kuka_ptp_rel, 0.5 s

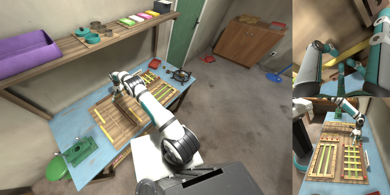R joints -21 76 47 0 57 -6, 727 255 16, 0 0 -100, 89 45 0, 30, tips 0 -23 132, 112 -36 130, 13 18 132, -14 19 133, -109 -36 132. Torso joints 785. Base. Camera 14 169 880, 56 -16 -82, -27 -96 0

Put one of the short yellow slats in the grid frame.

PTP_REL {A1 -0.01, A2 0.76, A3 -0.74, A4 0.00, A5 0.01, A6 0.01}
GRIP(22.5)
SET_thumb({thumb_x 0.0, thumb_y 4.9, thumb_z 1.0})
SET_middle({middle_x -2.2, middle_y -3.6, middle_z 1.1})
SET_ring({ring_x 3.0, ring_y -4.5, ring_z -0.2})
